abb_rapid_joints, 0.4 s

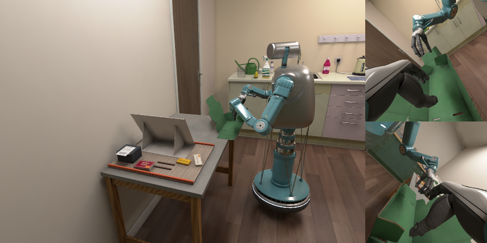R joints 17 37 -19 125 79 -61 -46, 396 -94 147, 22 41 -89, 14 89 44, 90, tips 15 -5 125, 21 99 126, 4 99 125. L joints 26 32 -27 120 67 -72 -31, 409 83 120, 7 -24 -97, -25 94 -25, 46, tips 15 -16 124, 21 -77 125, 4 -78 126. Torso joints 283. Base. Camera 131 1803 771, 37 -85 -37, -93 -37 -6
T_ROB_R: MoveAbsJ [16.8,37.2,-19.0,125.3,78.6,-61.1,-46.1], vmax, fine, tool0;
T_ROB_R: g_MoveTo 89.5;
T_ROB_R: Set_thumb [14.8,-5.4,124.5];
T_ROB_R: Set_index [21.3,99.1,125.6];
T_ROB_R: Set_middle [4.1,99.1,125.0];
T_ROB_L: MoveAbsJ [26.0,31.8,-26.7,120.0,67.3,-71.9,-31.4], vmax, fine, tool0;
T_ROB_L: g_MoveTo 46.4;
T_ROB_L: Set_thumb [15.1,-16.0,124.1];
T_ROB_L: Set_index [20.8,-77.1,125.2];
T_ROB_L: Set_middle [4.1,-77.6,125.7];
Set_torso [283.0];
Set_base [0.0,0.0,0.0];

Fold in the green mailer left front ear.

T_ROB_R: MoveAbsJ [31.6,31.9,-32.8,121.6,60.1,-71.6,-38.7], vmax, fine, tool0;
T_ROB_R: g_MoveTo 89.1;
T_ROB_R: Set_thumb [14.9,-5.0,124.5];
T_ROB_R: Set_index [21.2,99.0,125.6];
T_ROB_R: Set_middle [4.2,98.7,125.0];
T_ROB_L: MoveAbsJ [14.5,35.2,-17.5,121.5,77.6,-66.3,-28.0], vmax, fine, tool0;
T_ROB_L: g_MoveTo 46.1;
T_ROB_L: Set_thumb [15.1,-15.6,124.1];
T_ROB_L: Set_index [20.9,-77.8,125.3];
T_ROB_L: Set_middle [4.1,-77.8,125.8];
Set_base [0.1,0.0,0.0];
